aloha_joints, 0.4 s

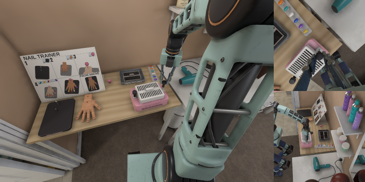R joints 10 14 2 105 -1 61 -168, 466 -60 157, -1 0 -100, -33 -94 0, 25. Torso joints 224. Base. Camera -2 131 598, 66 -3 -75, -5 -100 0
[0.170, 0.246, 0.040, 1.840, -0.013, 1.064, -2.932, 0.18, 0.224, 0.000, 0.000, 0.000]

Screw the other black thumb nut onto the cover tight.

[0.171, 0.256, 0.041, 1.852, -0.013, 1.042, -2.934, 0.15, 0.224, 0.000, 0.000, 0.000]
